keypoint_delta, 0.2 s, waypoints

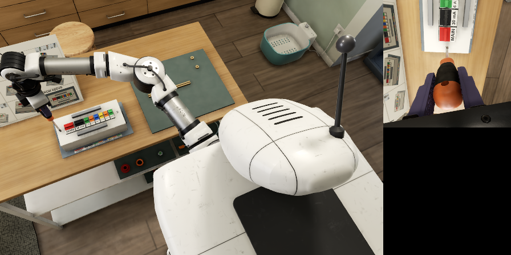R -438 875 483, -2 100 -2, 65 0 -76, 31. Base. Camera 1118, 7 89 44, 100 -8 0

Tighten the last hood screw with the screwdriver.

R500503500506500493494500508 B500500500
